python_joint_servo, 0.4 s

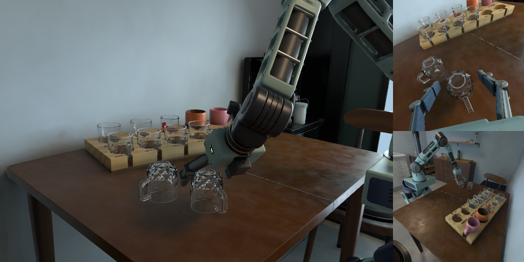R joints -39 43 39 110 102 -77 146, 381 353 76, 67 -29 -68, -40 -92 0, 106. Torso joints 240. Camera -81 898 373, 65 -71 -26, -73 -68 2
arm.servo_j([-0.675, 0.749, 0.684, 1.915, 1.784, -1.343, 2.544])
arm.gripper.move(0.106)
torso.move(0.240)

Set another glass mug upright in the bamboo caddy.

arm.servo_j([-0.690, 0.787, 0.663, 1.911, 1.759, -1.333, 2.576])
arm.gripper.move(0.066)
